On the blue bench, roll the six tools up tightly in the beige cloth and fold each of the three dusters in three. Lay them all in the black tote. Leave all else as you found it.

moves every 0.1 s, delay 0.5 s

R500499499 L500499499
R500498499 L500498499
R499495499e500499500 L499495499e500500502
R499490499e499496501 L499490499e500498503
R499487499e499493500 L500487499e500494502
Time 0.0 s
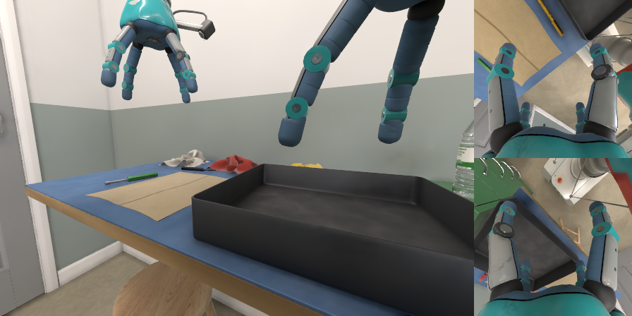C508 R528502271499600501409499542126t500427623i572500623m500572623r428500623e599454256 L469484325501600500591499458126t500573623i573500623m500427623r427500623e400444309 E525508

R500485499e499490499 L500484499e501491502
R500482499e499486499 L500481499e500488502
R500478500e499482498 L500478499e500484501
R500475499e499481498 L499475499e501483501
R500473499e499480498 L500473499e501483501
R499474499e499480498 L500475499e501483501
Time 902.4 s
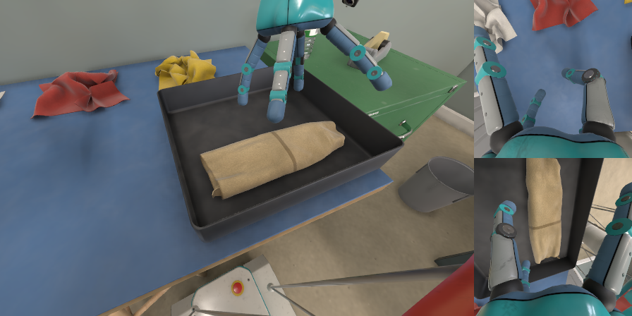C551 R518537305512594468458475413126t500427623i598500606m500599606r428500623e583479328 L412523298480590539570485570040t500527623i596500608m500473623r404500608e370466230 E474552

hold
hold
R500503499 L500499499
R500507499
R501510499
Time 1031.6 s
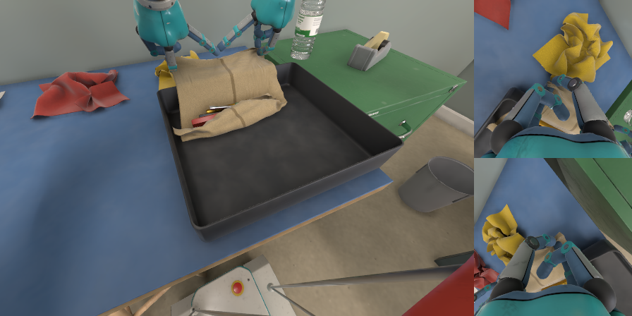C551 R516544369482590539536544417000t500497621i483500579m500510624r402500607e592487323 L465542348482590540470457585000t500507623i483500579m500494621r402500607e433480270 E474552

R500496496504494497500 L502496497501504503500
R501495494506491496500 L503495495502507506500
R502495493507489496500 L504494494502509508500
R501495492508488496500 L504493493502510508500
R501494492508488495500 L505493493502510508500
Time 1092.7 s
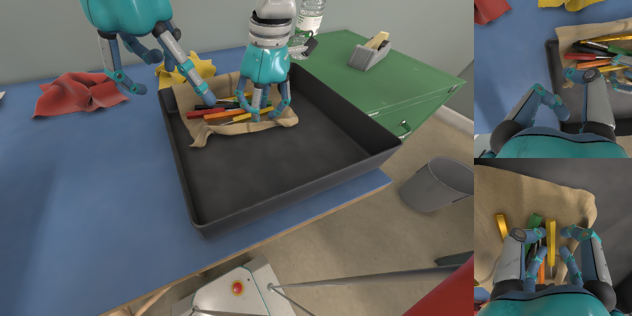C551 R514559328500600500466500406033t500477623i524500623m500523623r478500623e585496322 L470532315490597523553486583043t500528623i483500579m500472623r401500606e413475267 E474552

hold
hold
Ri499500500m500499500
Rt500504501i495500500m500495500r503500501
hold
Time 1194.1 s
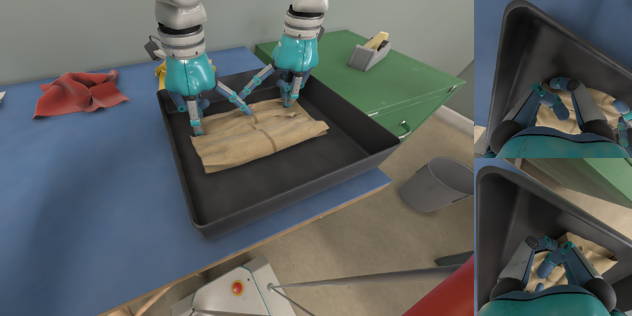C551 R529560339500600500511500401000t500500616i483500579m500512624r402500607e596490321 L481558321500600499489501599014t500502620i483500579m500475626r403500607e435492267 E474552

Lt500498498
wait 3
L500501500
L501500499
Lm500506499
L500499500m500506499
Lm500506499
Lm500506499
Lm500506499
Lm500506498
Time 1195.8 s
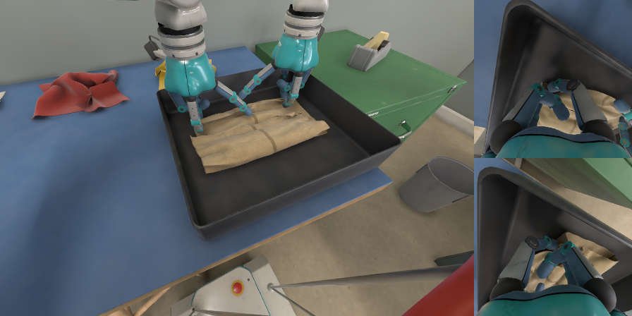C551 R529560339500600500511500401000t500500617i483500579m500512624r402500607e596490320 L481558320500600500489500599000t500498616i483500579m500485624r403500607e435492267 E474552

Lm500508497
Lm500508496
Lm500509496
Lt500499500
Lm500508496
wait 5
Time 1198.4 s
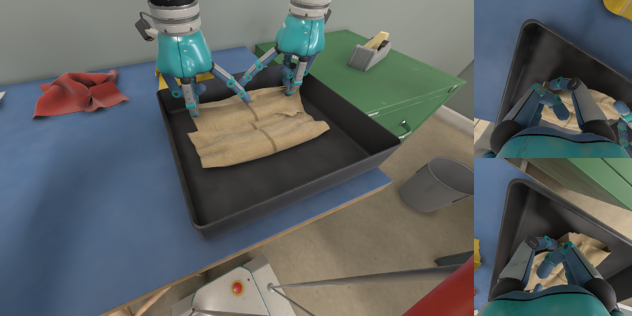C551 R529552341498600505511505401000t500500617i483500579m500512624r402500607e598486321 L480550323498600504489496599000t500502618i483500579m500490624r403500607e432487268 E474552

R497498508504500502500 L496497507504500502500
R497498507504500502500 L496497507504500501500
R498498505503500501500 L497497506503500501500
R499498504502500501500 L498498504502500501500
R499498502
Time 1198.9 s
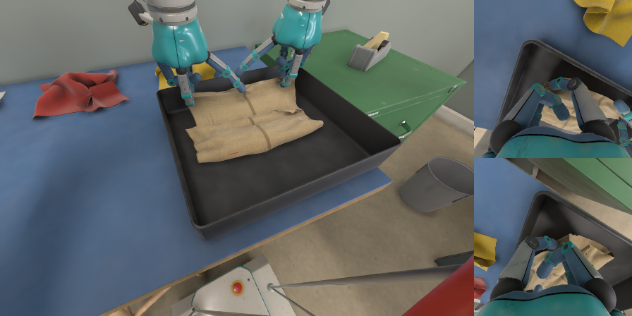C551 R527550346494599513511513401000t500500617i483500579m500512624r402500607e598485321 L477548327494599512489487599000t500502618i483500579m500490624r403500607e431486269 E474552

hold
hold
hold
hold
R501497498 L501496498
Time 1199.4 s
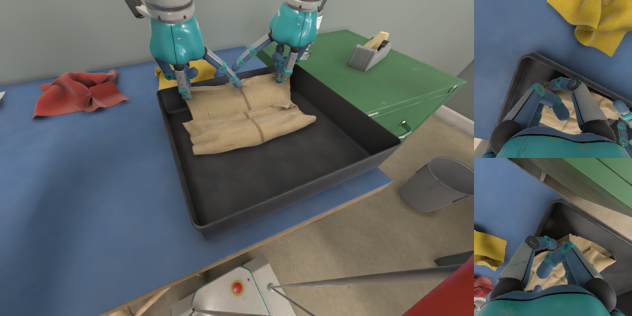C551 R525550350492598518510519402000t500500617i483500579m500512624r402500607e598486321 L476548331492598517490482598000t500502618i483500579m500490624r403500607e432485269 E474552

R502495497 L501494496
R503493495 L502491494
R503491493 L503490493
R504491492 L504490492
R504492492 L504490491
R504492492 L504490490
R504492492 L504491490
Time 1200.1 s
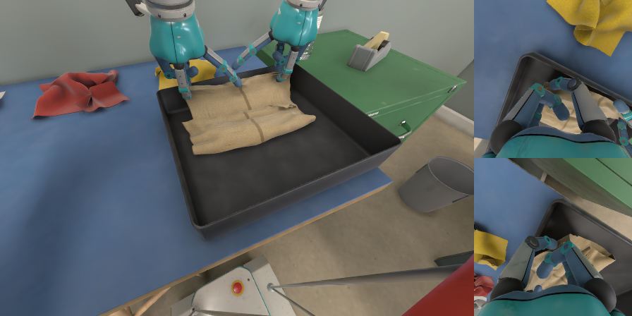C551 R526549349492598518510519402000t500500617i483500579m500512624r402500607e599485321 L476546330492598518490482598000t500502618i483500579m500490624r403500607e430484269 E474552

R504493492 L504492490
R504494491 L505492490
R504494490 L505492490
R505494491 L504493490
R505493491 L504493490
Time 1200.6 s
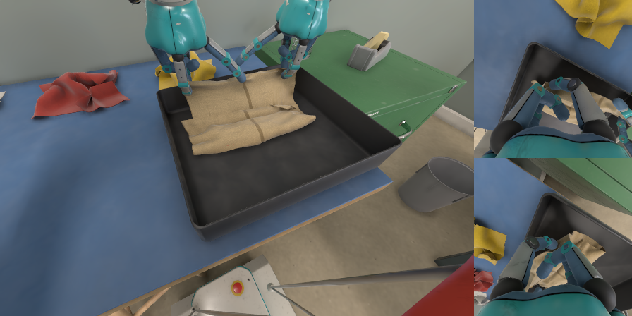C551 R527545345491598518510519402000t500500617i483500579m500512624r402500607e602482320 L478541325492598518490481598000t500502618i483500579m500490624r403500607e428483269 E474552

R504493491 L505492489
R504494491 L505492489
R505494491 L505493490
R505493492 L505493490
R504493492 L505492489
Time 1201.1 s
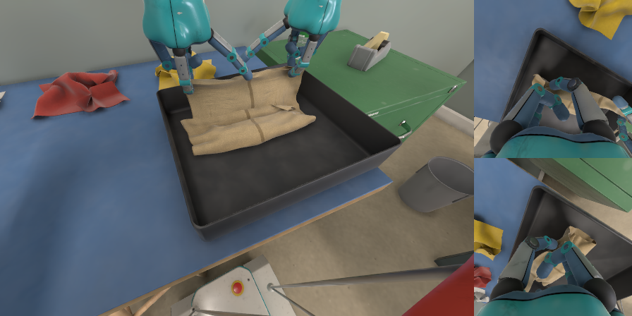C551 R529542340491598518510519402000t500500617i483500579m500512624r402500607e605481319 L480538320492598518490482598000t500502618i483500579m500490624r403500607e426481269 E474552

R504493491 L505492489
R504494491 L505492490
R504494491 L505493490
R505494491 L504493490e499503499
R504494491 L504493490
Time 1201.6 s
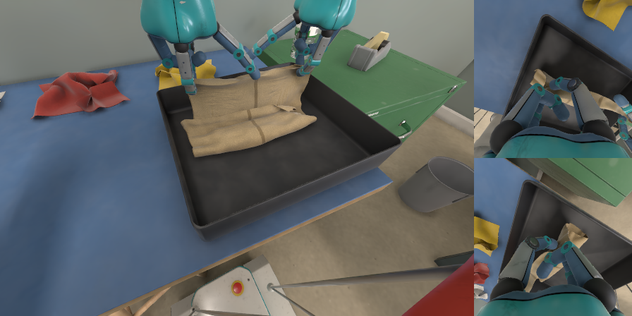C551 R532539336491598518510519402000t500500617i483500579m500512624r402500607e607479318 L483535315492598518490481598000t500502618i483500579m500490624r403500607e425480269 E474552

R504495492 L504495491
R503496494 L504496493
R502497496 L503496495
hold
hold
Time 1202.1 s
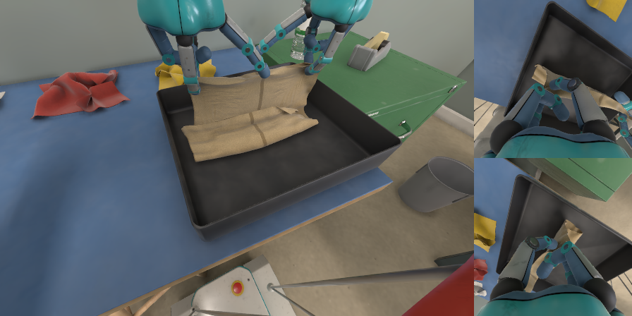C551 R534537331491598518510519402000t500500617i483500579m500512624r402500607e610477317 L485531309492598518490481598000t500502618i483500579m500490624r403500607e425481269 E474552

hold
hold
hold
R500498499501500500500
hold
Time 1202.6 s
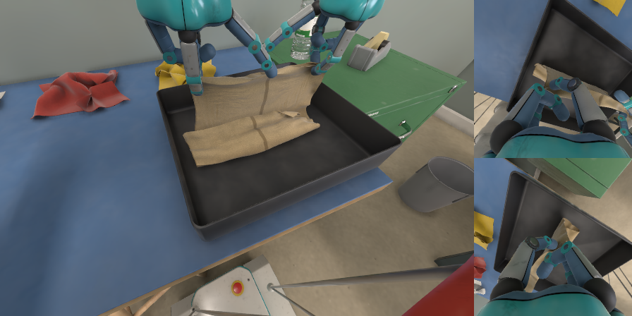C551 R535535329491598518510519402000t500500617i483500579m500512624r402500607e611476316 L487530307492598518490482598000t500502618i483500579m500490624r403500607e425480269 E474552

hold
hold
hold
hold
hold
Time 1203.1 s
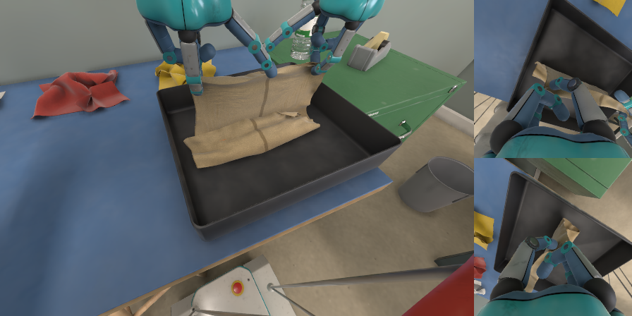C551 R534535329491598518510519402000t500500617i483500579m500512624r402500607e611476316 L487530307492598518490482598000t500502618i483500579m500490624r403500607e425480269 E474552

R501498498 L501498497
R502497496 L502497495
R503496494 L502496493
R503496493 L503495492
R503497492 L503496492
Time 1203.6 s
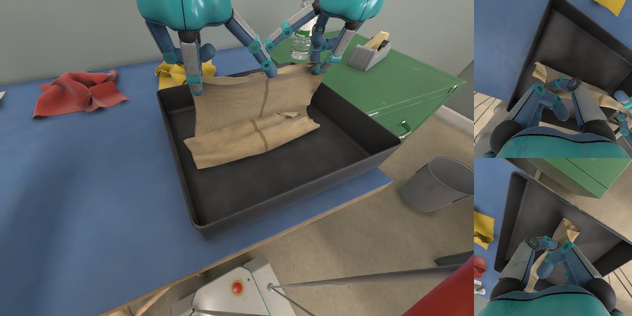C551 R534535329491598518510519402000t500500617i483500579m500512624r402500607e611476316 L487530307492598518490482598000t500502618i483500579m500490624r403500607e425480269 E474552

R504497492 L504496491
R504497492 L504497491
R504497492 L504497491
R503497493 L504497492
R503498494 L503497493
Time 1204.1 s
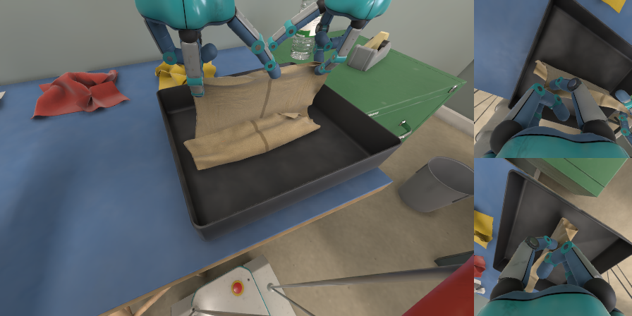C551 R535534326491598518510519402000t500500617i483500579m500512624r402500607e612475316 L488529304492598518490481598000t500502618i483500579m500490624r403500607e425480269 E474552

R503498495 L503498494
R502498496 L502498496
L501498497
hold
hold
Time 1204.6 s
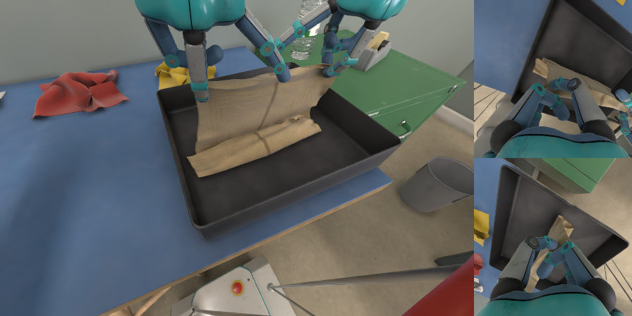C551 R537533322491598518510519402000t500500617i483500579m500512624r402500607e614474314 L490528300492598518490481598000t500502618i483500579m500490624r403500607e426480269 E474552

hold
R501500497499500499500 L501500497499500500500
R502501494498500499500 L503502494498500499500
R503503492496500498500 L504503490496500498500
R504504491495500498500 L505504488495500498500
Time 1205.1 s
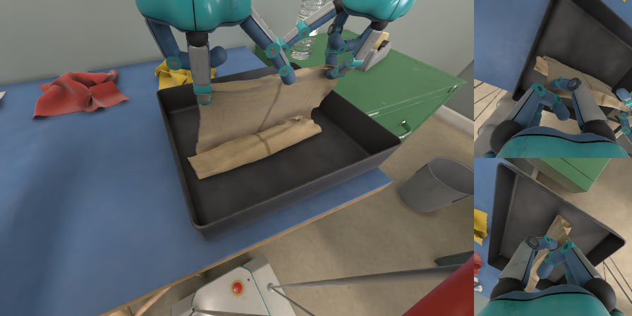C551 R538533321491598518510519402000t500500617i483500579m500512624r402500607e614474314 L490528298492598518490482598000t500502618i483500579m500490624r403500607e426480269 E474552

R504505490495500498500m500492497 L505505488495500497500
R504505490495500497500 L505506488494500497500
R504505490494500497500 L505507489493500497500
R504506491493500497500m500492496 L505507489493500497500
R505507491494500497500 L505508489494500497500
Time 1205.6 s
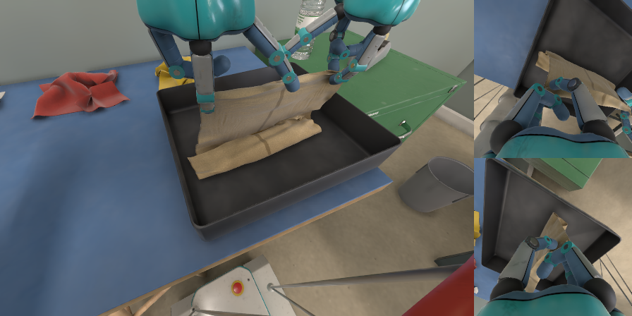C551 R539535318494599512510513401000t500500617i483500579m500512624r402500607e614474314 L492530294494599511490488599000t500502618i483500579m500490624r403500607e426482269 E474552

R504507491494500497500 L505508490494500497500
R504507491494500497500 L504509490494500497500
R504508492495500497500 L504509490494500497500
R503508493495500497500 L504510491494500498500
R503508493494500498500 L504511492495500498500
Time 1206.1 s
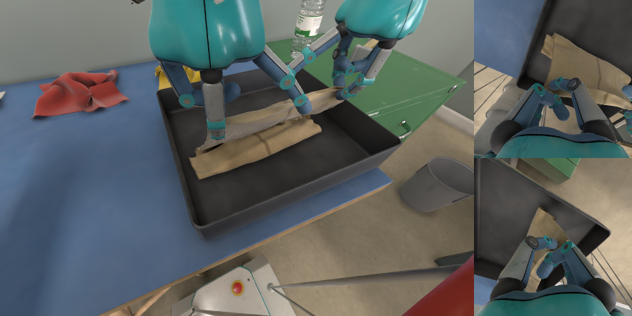C551 R542539312500600501511501401000t500500617i483500579m500511624r402500607e613476314 L495535288500600499489501599000t500502618i483500579m500490624r403500607e426487267 E474552

R503509493494500498500 L504511493495500497500
R503510494495500497500 L503512493494500497500
R502510495495500497500 L502512494494500497500
R502510495494500498500 L502512494495500498500
R502510495495500498500 L502512495496500498500
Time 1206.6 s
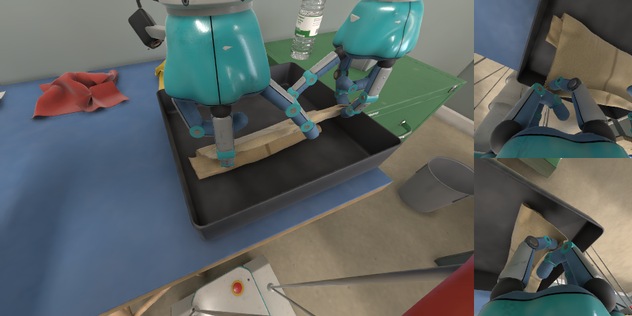C551 R543544309504599490510490401000t500500617i483500579m500511624r402500607e612480315 L497540284504599489489511599000t500502618i483500579m500490624r403500607e427493266 E474552

R502510495496500498500e495503502 L503513495497500498500
R502509496497500498500e496504501 L502512496498500499500
R501508498498500499500 L501510497498500499500
R501507498 L501508498
R501505498499500500500 L501505499
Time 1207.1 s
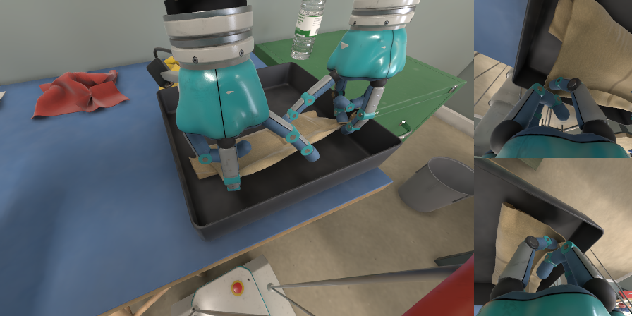C551 R545551305509597479509479403000t500500617i483500579m500511624r402500607e610484315 L498548280510597478490523597000t500502618i483500579m500490624r403500607e427498263 E474552

L501502499
hold
hold
hold
R500500500 L500500499
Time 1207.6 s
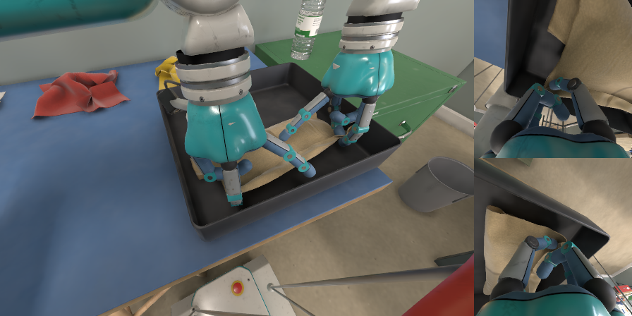C551 R545555304511597476509475404000t500500617i483500579m500511624r402500607e609486315 L499553279511596476491525596000t500502618i483500579m500490624r403500607e428501262 E474552

R499501500 L500501500
R499502500 L499503501
R500502500 L500503500499500500500
R500502500 L500503500
L500502500
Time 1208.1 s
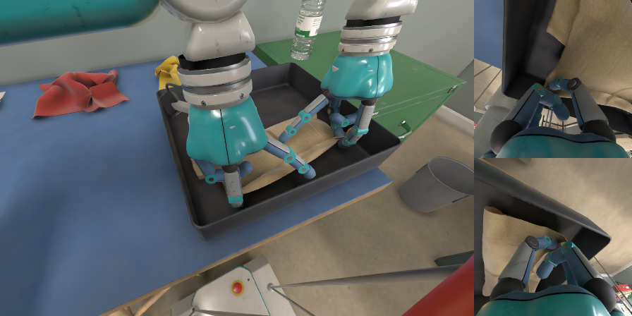C551 R545556304511597476509475404000t500500617i483500579m500511624r402500607e609486315 L499554279511596476491525596000t500502618i483500579m500490624r403500607e428501262 E474552

R500500500
hold
R500499499
hold
Lt500507502
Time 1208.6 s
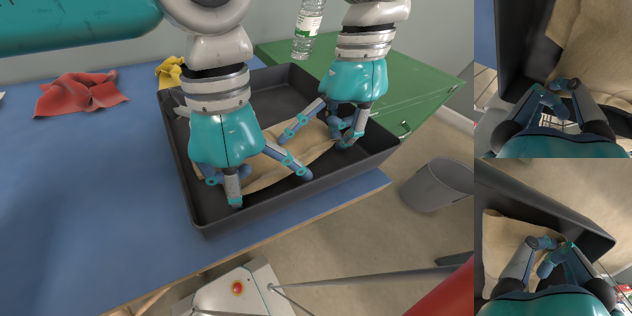C551 R545557305511596476509475404000t500500617i483500579m500511624r402500607e609487315 L499556280511596475490526596000t500502618i483500579m500490624r403500607e428502261 E474552

hold
Lt500507501
Lt500507501
Lt500507501
Lt500507501
Lt500507500
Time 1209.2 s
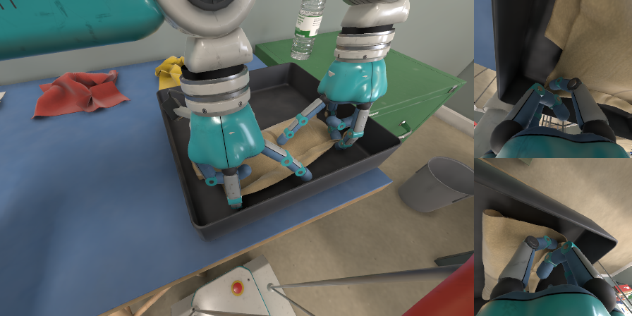C551 R545557305511597476509475404000t500500617i483500579m500511624r402500607e609487315 L499556280511596475491526596001t500507620i483500579m500493623r403500607e428502261 E474552

Lt500506500
Lt500503499
Lt500500499
Lt500498498
hold
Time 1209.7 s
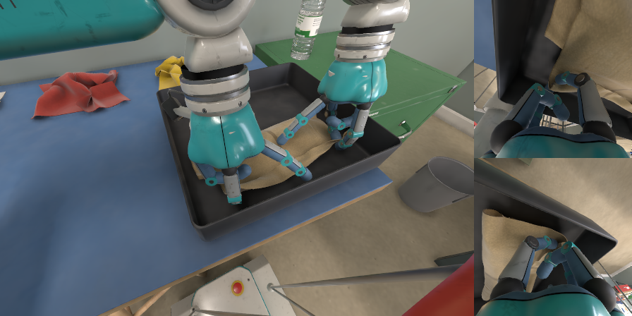C551 R545557305510597476509475404000t500500617i483500579m500511624r402500607e609487315 L499556280511596475491526596005t500516621i483500579m500497620r403500607e428502261 E474552

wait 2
Rt500494502
hold
Rt500494501m500492496
Rt500494501m500493496
Rt500494501
Rt500494501m500496498
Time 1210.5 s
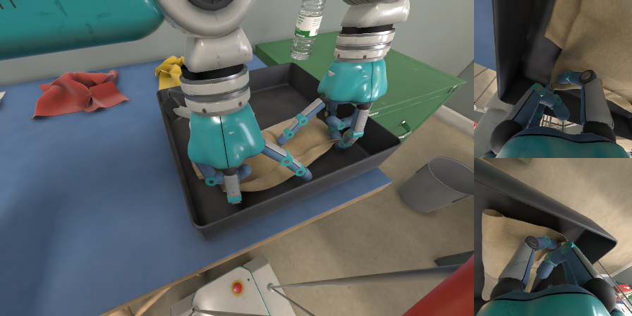C551 R545557305511597476509475404000t500499617i483500579m500511624r402500607e609487315 L499556280511596475491526596007t500518619i483500579m500497620r403500607e428502261 E474552

Rt500494501
Rt500494501
Rt500494501
Rt500496500
Rt500498499
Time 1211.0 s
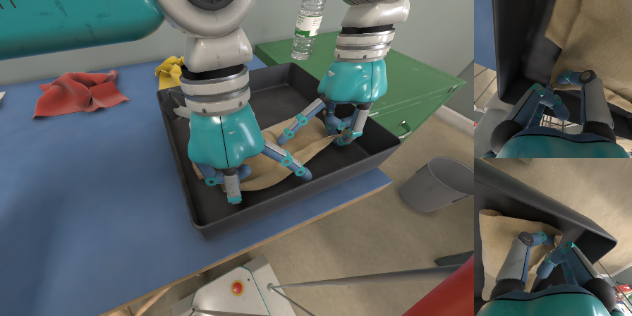C551 R545557305511597476509475404001t500489619i483500579m500503620r402500607e609487315 L499556280511596475491526596007t500518619i483500579m500497620r403500607e428502261 E474552

Rt500500499
hold
R501495499 L500496499
R501491498 L501492498
R501488497 L501487498
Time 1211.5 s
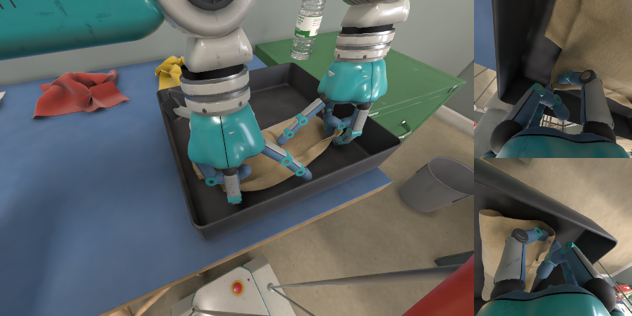C551 R545557305511597476509475404008t500482619i483500579m500503620r402500607e609487315 L499556280511596475491526596007t500518619i483500579m500497620r403500607e428502261 E474552

R502485496 L501485498
R501483497501501500500 L501484500502501500500
R500483499502502500500 L500484501503502501500
R500484500503502500500 L500485502503503501500
R500486500503502500500 L500486502
R499489499502502501500 L500489502501502500500e500498501
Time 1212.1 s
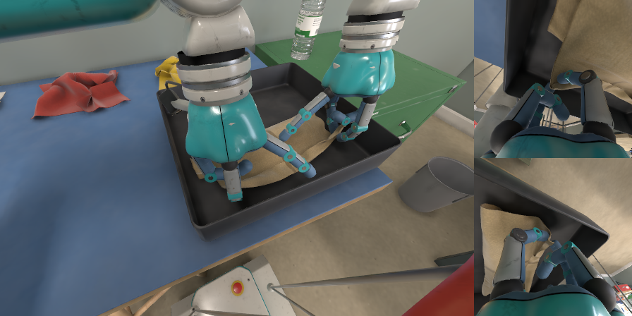C551 R545553304510597476509475404007t500482619i483500579m500503620r402500607e610485315 L499551279511596475491526596007t500518619i483500579m500497620r403500607e428500262 E474552

R499492500 L500492501
R500495500 L500496500501501500500
hold
L500499499
hold
